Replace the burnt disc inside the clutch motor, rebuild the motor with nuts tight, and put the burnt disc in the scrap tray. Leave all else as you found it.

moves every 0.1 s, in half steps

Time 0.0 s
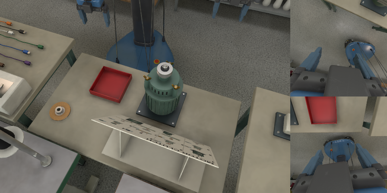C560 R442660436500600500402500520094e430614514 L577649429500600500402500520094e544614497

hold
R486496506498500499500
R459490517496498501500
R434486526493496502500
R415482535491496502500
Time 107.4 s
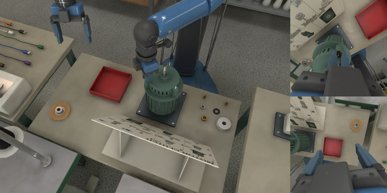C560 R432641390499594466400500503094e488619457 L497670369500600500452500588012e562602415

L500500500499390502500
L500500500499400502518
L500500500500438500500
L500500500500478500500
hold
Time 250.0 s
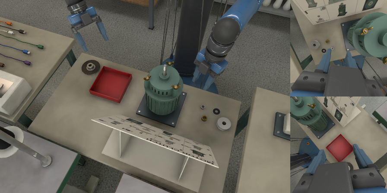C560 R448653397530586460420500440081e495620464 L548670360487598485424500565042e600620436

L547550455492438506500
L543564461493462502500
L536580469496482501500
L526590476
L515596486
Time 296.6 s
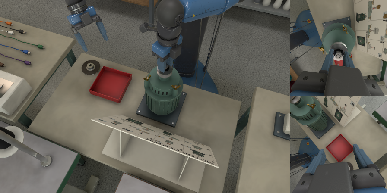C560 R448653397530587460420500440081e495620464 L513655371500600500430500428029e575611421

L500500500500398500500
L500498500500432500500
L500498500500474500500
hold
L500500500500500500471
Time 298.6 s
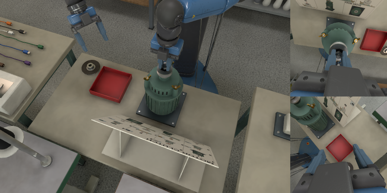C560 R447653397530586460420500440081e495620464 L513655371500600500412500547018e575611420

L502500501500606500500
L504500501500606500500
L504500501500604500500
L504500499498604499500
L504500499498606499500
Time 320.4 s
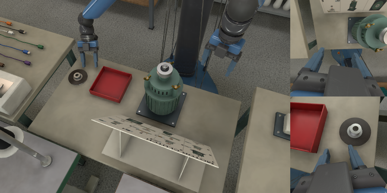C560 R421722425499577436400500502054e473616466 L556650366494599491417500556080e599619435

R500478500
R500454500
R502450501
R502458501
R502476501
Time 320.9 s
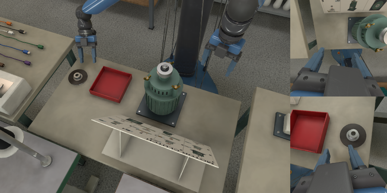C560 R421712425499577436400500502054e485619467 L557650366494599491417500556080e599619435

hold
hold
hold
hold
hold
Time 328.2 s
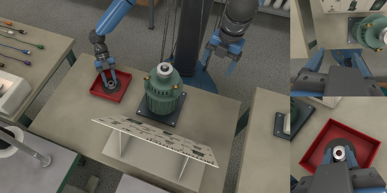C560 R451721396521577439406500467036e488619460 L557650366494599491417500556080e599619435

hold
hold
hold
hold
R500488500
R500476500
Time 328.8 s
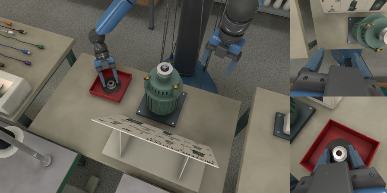C560 R451719396521577439406500467055e489619460 L556650366494599491417500556080e599619435

R502468501
R500460500
R499442502504490501500
R499422502510482503526
R495412503513478506500
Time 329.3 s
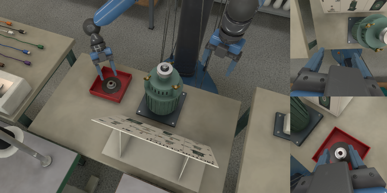C560 R451703397524580445409500459055e497620465 L557650366494599491417500556080e599619435

R493410504513474506500
R488412505511474505500
R484416504511476505500
R487434502509482505500
R491456502506488502500
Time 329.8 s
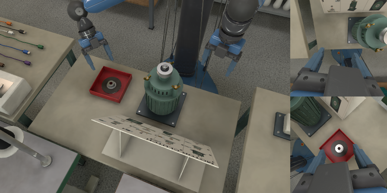C560 R448682398529587459419500442081e497620465 L556650366494599491417500556080e599619435

R496478501502494501500
R498492499
hold
hold
hold
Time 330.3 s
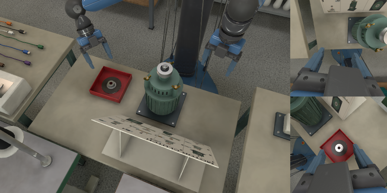C560 R448680398529587460420500441081e497620465 L557650366494599491417500556080e599619435

hold
hold
hold
hold
hold
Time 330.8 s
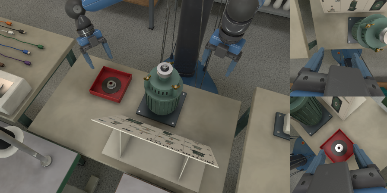C560 R447680398529587460420500441081e497620465 L557650366494599491417500556080e599619435

done
